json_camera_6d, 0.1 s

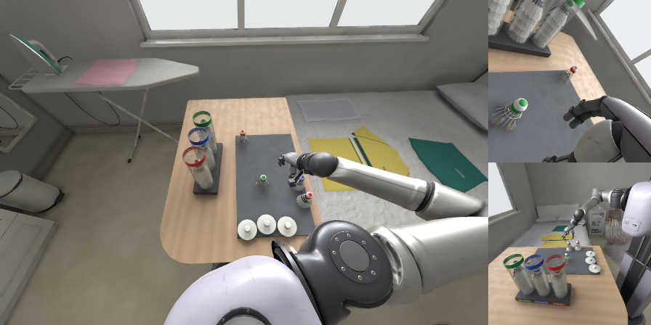R 166 30 641, -1 54 84, -39 -78 49, 50, tips 13 8 105, 20 71 105, 5 71 105, -9 34 55. Base. Head -21 57. Camera 736, 0 -54 -84
{"arm": {"position": [0.166, 0.030, 0.641], "rotation": [-0.920, 0.328, -0.216, -0.393, -0.776, 0.494], "gripper": 0.050, "thumb": [0.013, 0.008, 0.105], "index": [0.020, 0.071, 0.105], "middle": [0.005, 0.071, 0.105], "ring": [-0.009, 0.034, 0.055]}, "base": [0.000, 0.000, 0.000], "head": [-0.363, 1.002]}

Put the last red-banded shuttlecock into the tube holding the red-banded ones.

{"arm": {"position": [0.228, 0.078, 0.646], "rotation": [-0.933, 0.305, -0.193, -0.361, -0.785, 0.503], "gripper": 0.051, "thumb": [0.013, 0.008, 0.105], "index": [0.020, 0.071, 0.105], "middle": [0.005, 0.071, 0.105], "ring": [-0.009, 0.034, 0.055]}, "base": [0.000, 0.000, 0.000], "head": [-0.362, 1.002]}
